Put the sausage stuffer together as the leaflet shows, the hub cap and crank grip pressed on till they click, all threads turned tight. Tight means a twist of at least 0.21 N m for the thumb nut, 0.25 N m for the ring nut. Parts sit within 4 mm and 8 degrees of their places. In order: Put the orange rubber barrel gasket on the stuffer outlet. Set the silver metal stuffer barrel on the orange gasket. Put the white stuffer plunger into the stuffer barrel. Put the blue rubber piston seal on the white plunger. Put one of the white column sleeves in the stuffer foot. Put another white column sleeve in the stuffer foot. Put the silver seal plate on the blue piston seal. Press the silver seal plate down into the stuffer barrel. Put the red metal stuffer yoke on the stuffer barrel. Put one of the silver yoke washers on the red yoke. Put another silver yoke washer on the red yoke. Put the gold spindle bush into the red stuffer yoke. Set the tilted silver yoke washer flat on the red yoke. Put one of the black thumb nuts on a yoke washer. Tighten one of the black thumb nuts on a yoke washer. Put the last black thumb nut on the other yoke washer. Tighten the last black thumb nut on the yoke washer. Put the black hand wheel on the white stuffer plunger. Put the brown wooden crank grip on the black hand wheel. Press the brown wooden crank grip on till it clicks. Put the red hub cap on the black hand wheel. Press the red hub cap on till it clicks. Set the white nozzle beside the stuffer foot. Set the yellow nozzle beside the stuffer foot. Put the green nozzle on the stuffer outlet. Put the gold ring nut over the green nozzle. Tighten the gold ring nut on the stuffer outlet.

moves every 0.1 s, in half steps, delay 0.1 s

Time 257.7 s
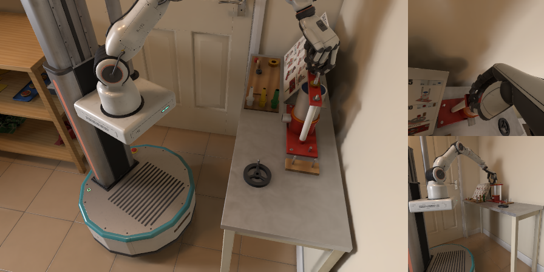C546 R607652487501600501564500423019t517544676i535581677m508585678r486560580l469560573e481576486

R494496495499542502500
R494496495499540502500
R494498495500526503500t516532489i495485494m500481491
hold
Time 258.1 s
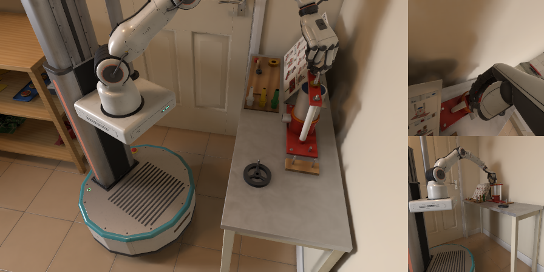C546 R607652486501600500541500409019t518543676i535581677m508585678r486560580l469560573e488584489

hold
R492498497500502500500t513524493i496489496m499485494
Rt504508498i499496499m499495498
Rt500499500i500501500m500501500
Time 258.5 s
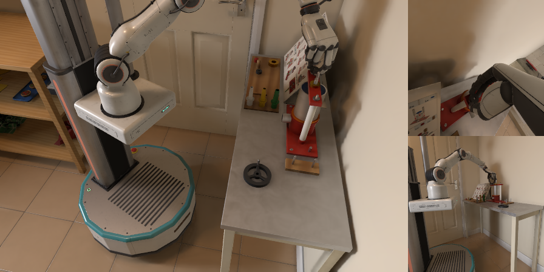C546 R607651486501600500540500408020t518543676i535582678m509585679r486560580l469560573e488584489

Rt500499500i500501500
Rt501499500i499502500m500502500
R496498499t500499500i500501500m500503500
Rt501496500i500506500m500507500r500499502l500499502
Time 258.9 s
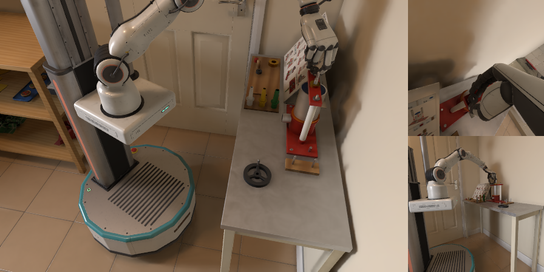C546 R607651486501600500539500408025t518540676i535585678m509587678r486560580l469560573e488584489

Rt502493499i500512499m500509499r500498506l500500504
Rt503495500i499510500r500499505l500498505
Rt502500500i499505500m500503500r500498509l501497508
R497494500t501501500i499502500m500502500l502497505
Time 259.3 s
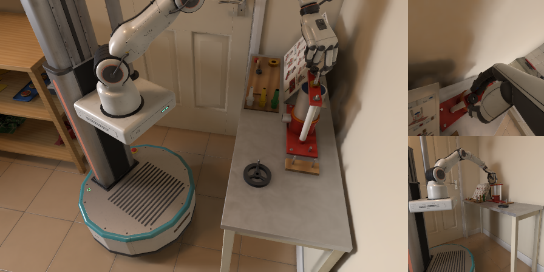C546 R607651486501600500539500408042t520534676i535596678m509596678r486559585l468558577e488585489

R497468500t501501500i499501500r500499506l501498504
R495442503l501500502
R488440521500498500500r500500502l500500502
R481456544500496500500
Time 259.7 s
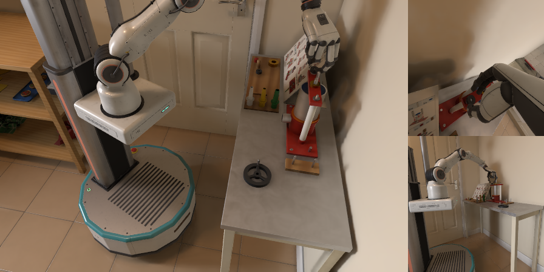C546 R607644487501600500539500408042t521535676i534598678m509598678r486557593l470556583e488584490

R471480572499494502500
R463500593500492500500
R458520599500492500500l501500501
R454532597500492500500
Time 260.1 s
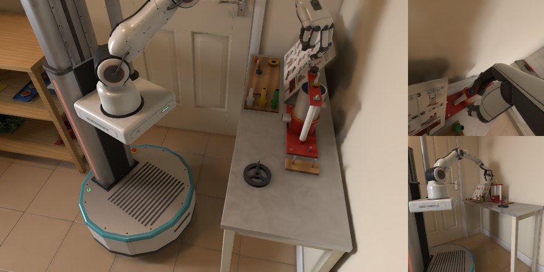C546 R601641503501600500543500410042t521535676i534598678m509598678r486557594l469555584e483581496

R453542592502492501500
R452548590502490501500
R453554583500490500500
R454560578500492500500
